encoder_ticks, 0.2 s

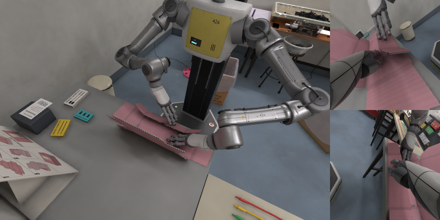R joints 40 32 -51 126 51 -85 10, 488 -25 827, -2 -15 -99, 33 93 -15, 41, tips 30 104 101, 29 155 104, 7 168 108, -14 162 98. L joints 46 61 -58 106 94 -49 -39, 586 212 782, 3 -4 -100, -17 98 -5, 40, tips 30 -104 100, 29 -154 106, 4 -167 108, -19 -156 107. Torso joints 673. Base. Camera 1006 288 1484, -59 -33 -74, -54 84 6
2506,2413,1469,3480,2628,1076,2157,41,30,104,101,29,155,104,7,168,108,-14,162,98,2567,2741,1391,3255,3115,1493,1609,40,30,-104,100,29,-154,106,4,-167,108,-19,-156,107,673,0,0,2048

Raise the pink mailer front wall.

2532,2395,1455,3443,2649,1036,2180,39,30,104,102,29,154,105,2,164,112,-27,156,105,2586,2727,1358,3246,3075,1460,1641,41,27,-91,113,30,-150,110,5,-150,125,-19,-156,105,671,0,0,2048
